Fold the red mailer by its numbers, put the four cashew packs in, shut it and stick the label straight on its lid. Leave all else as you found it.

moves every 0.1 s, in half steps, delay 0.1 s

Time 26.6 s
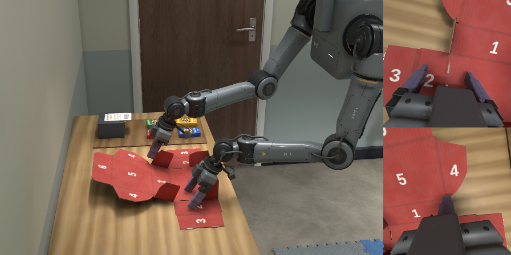C525 R464722656457590494485500599000e572666694 L499736604448585494488500599094e615677582

R567484510500500500500
R575494512502500500500 L525546498
R579506513502500500500 L516536499498494498500
R577518514500500500500 L507522497500492500460
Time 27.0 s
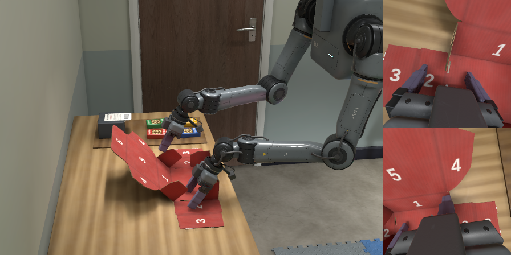C525 R476716657454589493485500599000e583673701 L499736604448585494488500599094e614677582

R569528513 L499510496499492508460
R555532510500500500500 L493500495497494516460
R531524506 L492498497497496514500e501498484
L500502500499498506460
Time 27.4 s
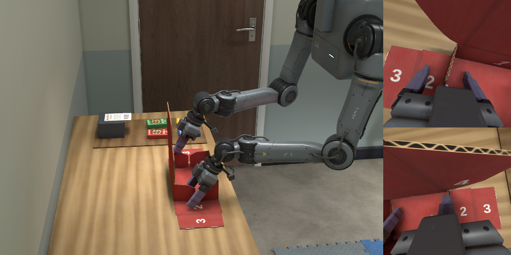C525 R487719659452588493485500599000e592676706 L498735603443582491485500599069e614677581

L502504500500500502460
L502504500500500502460
L502504498500500502460
L502504498500500502460
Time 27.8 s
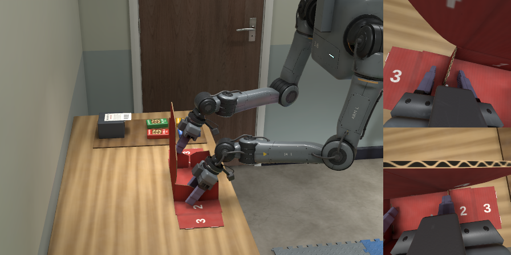C525 R487720659453588493485500599000e592676706 L497735603442581491485500599052e614677580

L502504498500500500460
L504506501500500500463
hold
hold
